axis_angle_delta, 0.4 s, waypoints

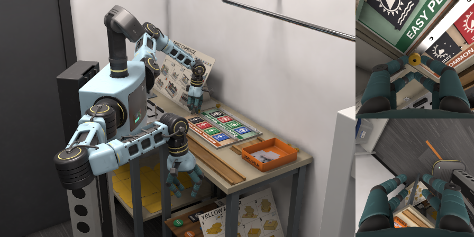R 365 -298 191, 17 0 -98, -98 0 -17, 30, tips 19 -23 131, 19 23 131, -19 23 131, -19 -23 131. L 191 620 30, -8 0 -100, -10 -100 0, 18, tips 19 17 130, 19 -17 131, -19 -7 127, -19 5 127. Base. Camera 636 -1456 1018, -22 87 -44, 97 24 -2

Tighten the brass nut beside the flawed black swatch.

right position: 0.0 0.0 0.0; rotation: 0.99 -0.13 0.00 0.1; gripper: 3.0; thumb: 0.0 0.0 0.0; index: 0.0 0.1 0.1; middle: 0.0 0.0 0.0; ring: 0.0 -0.1 -0.1
left position: 0.0 -0.8 0.1; rotation: 0.00 0.05 1.00 22.9; gripper: 2.6; thumb: 0.0 0.4 0.0; index: 0.0 -0.4 0.0; middle: 0.0 -0.4 0.0; ring: 0.0 0.4 0.0
base: 0.0 0.0 0.0
